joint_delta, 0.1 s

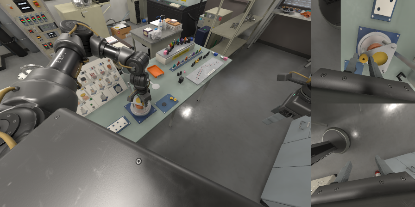R joints 127 41 -123 115 -72 22 98, 479 -310 1181, 0 0 -100, 88 -48 0, 69. L joints 94 38 -111 122 -72 -8 145, 429 255 998, 1 0 -100, 45 89 0, 32. Torso joints 863. Base. Camera 115 29 1547, 51 23 -82, 41 -91 0

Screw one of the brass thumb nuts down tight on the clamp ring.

R500501500500500499499500 L502498491499507497555480 B500500500
